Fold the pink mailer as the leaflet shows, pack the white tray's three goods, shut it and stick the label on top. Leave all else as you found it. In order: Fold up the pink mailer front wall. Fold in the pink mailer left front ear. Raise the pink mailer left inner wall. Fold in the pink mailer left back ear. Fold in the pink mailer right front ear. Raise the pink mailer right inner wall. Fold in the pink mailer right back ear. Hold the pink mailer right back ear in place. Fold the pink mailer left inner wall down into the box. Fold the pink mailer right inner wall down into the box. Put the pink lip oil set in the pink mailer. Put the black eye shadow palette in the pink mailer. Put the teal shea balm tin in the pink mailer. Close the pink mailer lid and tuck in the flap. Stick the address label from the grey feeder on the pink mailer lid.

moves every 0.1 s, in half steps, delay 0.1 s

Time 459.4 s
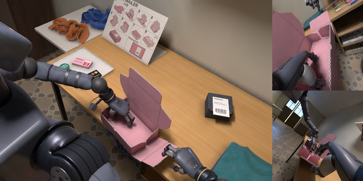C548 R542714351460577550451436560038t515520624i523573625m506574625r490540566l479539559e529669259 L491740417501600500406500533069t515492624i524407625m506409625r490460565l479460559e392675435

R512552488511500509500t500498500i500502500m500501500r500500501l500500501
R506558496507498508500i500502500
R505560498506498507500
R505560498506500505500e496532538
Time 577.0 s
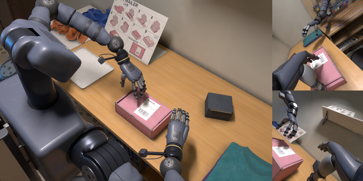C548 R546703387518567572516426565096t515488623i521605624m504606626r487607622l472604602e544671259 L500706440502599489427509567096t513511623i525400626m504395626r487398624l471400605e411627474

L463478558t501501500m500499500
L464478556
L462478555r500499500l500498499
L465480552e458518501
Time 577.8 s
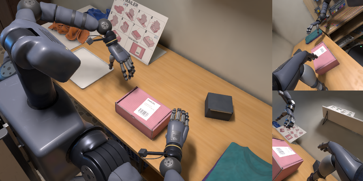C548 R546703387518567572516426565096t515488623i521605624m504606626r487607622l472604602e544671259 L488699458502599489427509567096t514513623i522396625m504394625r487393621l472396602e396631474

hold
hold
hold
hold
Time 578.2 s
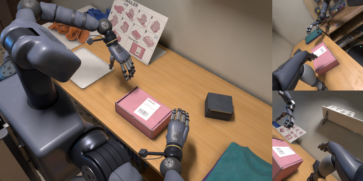C548 R546703387518567572516426565096t515488623i521605624m504606626r487607622l472604602e544671259 L488699458502599489427509567096t515513623i521396625m504394625r487393621l472396602e396631474

hold
hold
hold
hold
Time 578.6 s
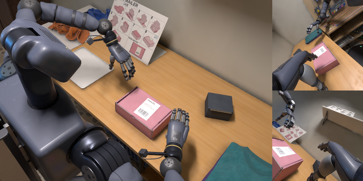C548 R546703387518567572516426565096t515488623i521605624m504606626r487607622l472604602e544671259 L488699458502599489427509567096t515513623i521396625m504394625r487393621l472396602e397631474

hold
hold
hold
hold
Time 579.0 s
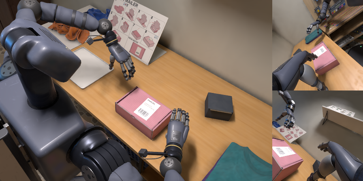C548 R546703387518567572516426565096t515488623i521605624m504606626r487607622l472604602e544671259 L488699458502599489427509567096t515513623i521396625m504394625r487393621l472396602e397631474

done
